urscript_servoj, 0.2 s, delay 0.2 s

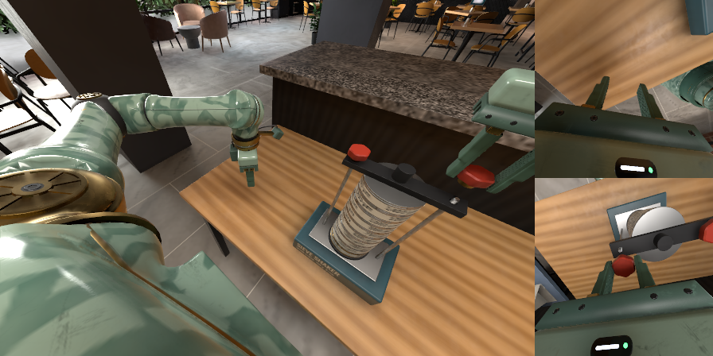R joints 136 20 -104 90 -91 108 -149, 481 -65 389, -1 1 -100, 0 100 1, 36. L joints 78 73 -71 124 118 -110 -138, 409 328 174, 1 -1 -100, -69 -73 0, 50. Torso joints 262. Base. Camera 159 51 575, 51 43 -74, 64 -77 0
servoj([2.3688, 0.3413, -1.8231, 1.5682, -1.5944, 1.8827, -2.5942]) # right
rq_move(172) # right
servoj([1.3559, 1.2719, -1.2439, 2.1684, 2.0587, -1.9199, -2.4016]) # left
rq_move(140) # left
set_torso([0.262])
set_base([0.000, 0.000, 0.0000])

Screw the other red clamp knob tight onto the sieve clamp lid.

servoj([2.3697, 0.3359, -1.8274, 1.5626, -1.5995, 1.8795, -2.8825]) # right
rq_move(255) # right
servoj([1.3553, 1.2722, -1.2436, 2.1675, 2.0589, -1.9189, -2.4033]) # left
set_base([0.000, 0.000, 0.0001])
